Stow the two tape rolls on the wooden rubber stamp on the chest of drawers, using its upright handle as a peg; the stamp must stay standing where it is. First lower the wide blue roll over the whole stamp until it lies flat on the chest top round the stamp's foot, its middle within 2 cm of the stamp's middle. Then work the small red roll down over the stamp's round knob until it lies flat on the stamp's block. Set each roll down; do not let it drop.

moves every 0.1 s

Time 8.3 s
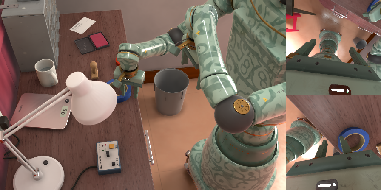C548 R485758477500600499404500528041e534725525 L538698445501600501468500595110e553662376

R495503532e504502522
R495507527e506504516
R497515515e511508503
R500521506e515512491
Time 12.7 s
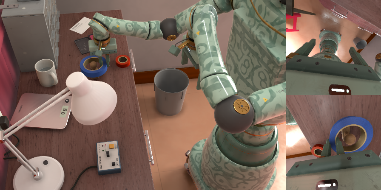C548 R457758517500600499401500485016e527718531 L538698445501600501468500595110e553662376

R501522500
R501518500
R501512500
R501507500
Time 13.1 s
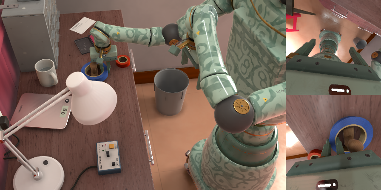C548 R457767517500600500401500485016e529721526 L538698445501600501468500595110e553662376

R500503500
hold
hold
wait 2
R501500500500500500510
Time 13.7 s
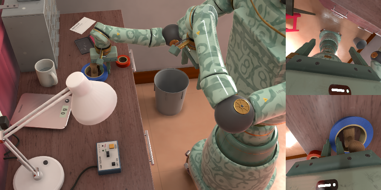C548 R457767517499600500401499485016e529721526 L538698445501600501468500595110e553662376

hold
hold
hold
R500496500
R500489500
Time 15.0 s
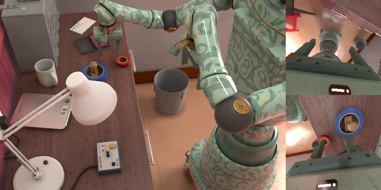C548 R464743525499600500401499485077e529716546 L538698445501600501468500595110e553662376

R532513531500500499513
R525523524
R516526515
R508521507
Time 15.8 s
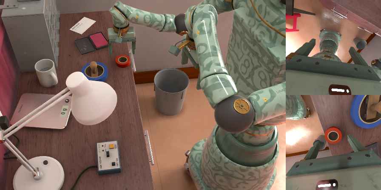C548 R475755536500600499401500485090e542726551 L538698445501600501468500595110e553662376

R500499500
hold
R500500500
R501505500
R501511500
R501519500e507509490
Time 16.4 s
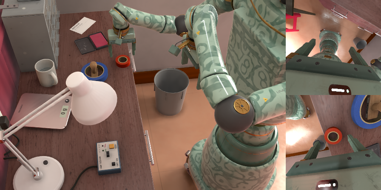C548 R475758536500600499401500485090e543727549 L538698445501600501468500595110e553662376

R501523501
R501519501
R501512500
R501506500
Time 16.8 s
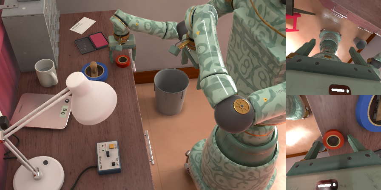C548 R475766536500600499401500485090e545730545 L538698445501600501468500595110e553662376

hold
hold
R500499500500500501460
R500499500500500500460
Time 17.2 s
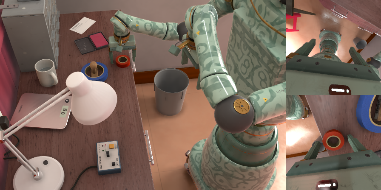C548 R475767536499600499401499485085e546731544 L538698445501600501468500595110e553662376

R500500500500500500460
R500500500500500500490
R501498500500500500490
R500493500500500500490
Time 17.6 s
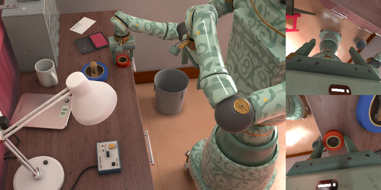C548 R475767536500600499401500485064e546731544 L538698445501600501468500595110e553662376

R500485500
R500472499
R499461499
R492456495
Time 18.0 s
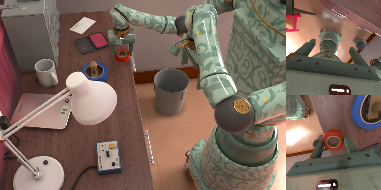C548 R475755536499600500401499485064e542726551 L538698445501600501468500595110e553662376

R484456489499500500500
R473467481
R463481475
R458491472e467481459
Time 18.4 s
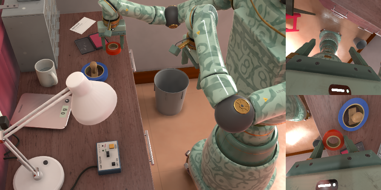C548 R464741528501600499401500485064e528715548 L538698445500600500468500595110e553662376

R457497472
R462501475
R468505478
R480510485
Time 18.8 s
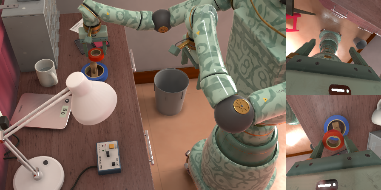C548 R447742518500600499401500486064e517705528 L538698445500600500468500595110e553662377

R492512492
R498509498
hold
hold
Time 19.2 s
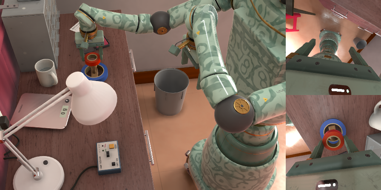C548 R445745516499600499401499485064e516704524 L538698445501600500468500595110e553662376

hold
R501504500
R502509500
R502511500
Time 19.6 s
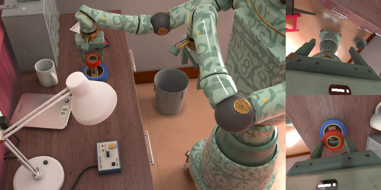C548 R445747515499600499401499485064e517705523 L538698445501600501468500595110e553662376

R501511500
R500511500
R500512500
R501514500
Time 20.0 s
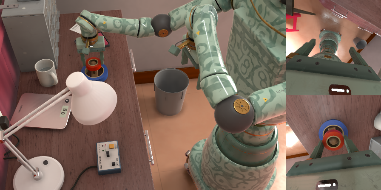C548 R445753515499600499401499485064e518706522 L538698445501600501468500595110e553662376

R501515500
R500516501
R500516500
R501512500
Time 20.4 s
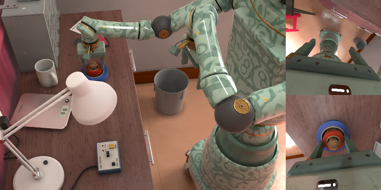C548 R445760515499600499401499485064e518707520 L538698445501600501468500595110e553662376

R501507500
R500503500
hold
hold
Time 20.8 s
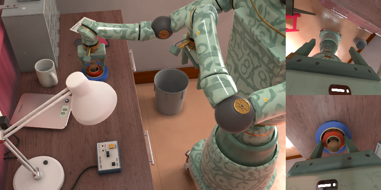C548 R445762515499600499401499485064e518707520 L538698445500600501468500595110e553662376

R501500500500499500512
hold
R501500500500500500500
hold
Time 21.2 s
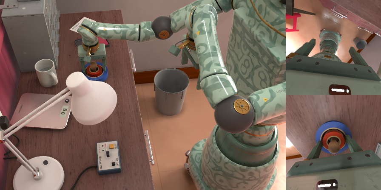C548 R445762515499600499401499485076e518707520 L538698445501600501468500595110e553662376

R500498500
R500493500
R500485501500500500518
R500473501
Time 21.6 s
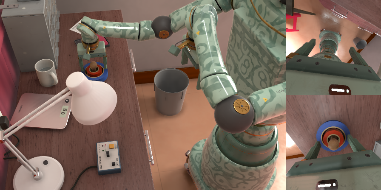C548 R445758516499600499401499485094e518707520 L538698445501600501468500595110e553662376

R500463501500500500523
R500456504
R500453510e492486519
R500457516
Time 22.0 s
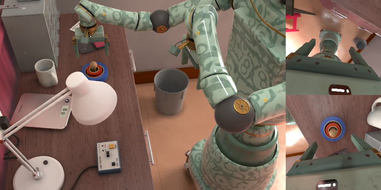C548 R445739519499600499401499485110e516703525 L538698445501600501468500595110e553662376

R501463520
R501473516
R500483510
R500492505
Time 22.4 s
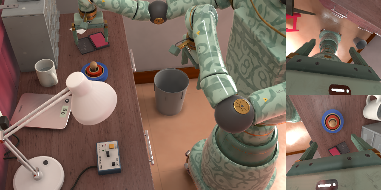C548 R445728525499600499401499485110e514698533 L538698445501600501468500595110e553662376

R501498501
hold
hold
hold
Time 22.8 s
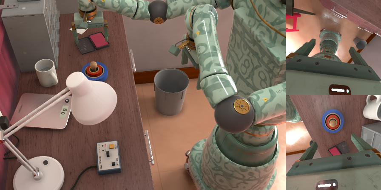C548 R445729525500600499401500485110e514698533 L538698445501600501468500595110e553662376

hold
hold
hold
hold
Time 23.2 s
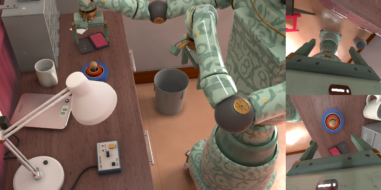C548 R445729525500600499401500485110e514698533 L538698445501600501468500595110e553662376

done
